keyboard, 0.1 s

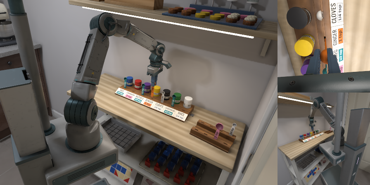R 125 567 1085, 1 100 0, -56 1 -83, 13. Base. Camera 1544, 3 50 86, 100 -6 0

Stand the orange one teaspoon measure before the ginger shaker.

> f1 w1 x13
